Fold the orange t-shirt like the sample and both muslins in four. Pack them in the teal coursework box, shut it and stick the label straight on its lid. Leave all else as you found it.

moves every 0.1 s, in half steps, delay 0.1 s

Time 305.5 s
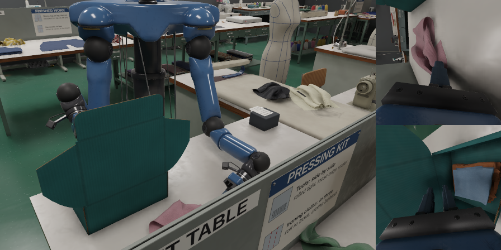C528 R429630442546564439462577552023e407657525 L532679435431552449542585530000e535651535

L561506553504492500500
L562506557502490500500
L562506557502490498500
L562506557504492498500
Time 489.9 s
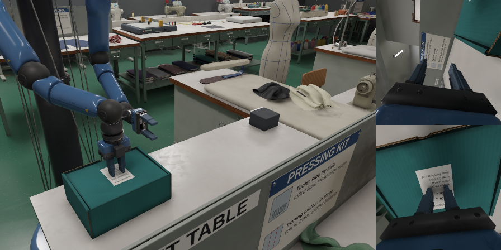C528 R445653448500600499578500563027e374579482 L474636495566502425498600502055e395591592

L557490537496498499500
R498506500 L548492532498498498500
R498496500 L526496517
R495486505
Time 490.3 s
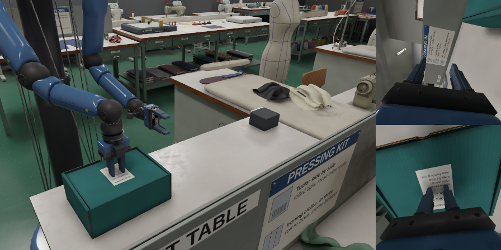C528 R445653448500600499578500563027e374580482 L486634503567500426500600500060e390592584

R488480514
R481486525
R476496531
R475506529 L498500502
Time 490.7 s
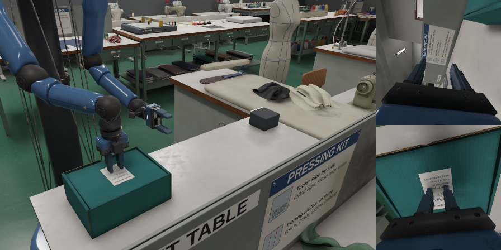C528 R442650450500600500578500563027e370582484 L487634503568500426500600500060e390592583

R484514518
R493518509
R498518502
R500516500
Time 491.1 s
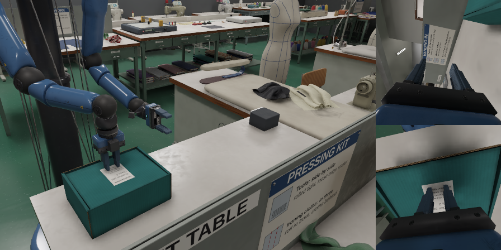C528 R439653455500600500578500563027e366585487 L487634504568500426500600500060e390592583

hold
hold
hold
R500486500
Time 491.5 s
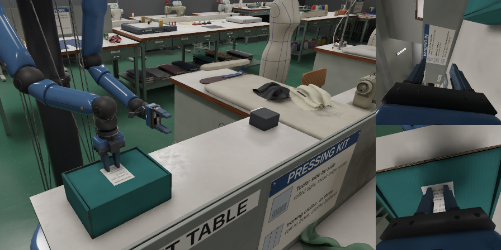C528 R439653455500600499578500563027e366585487 L486634504568500426500600500060e390592583

R498464500500500500512
R496448499496500497500
R486446502491500493523
R480448504487500490500
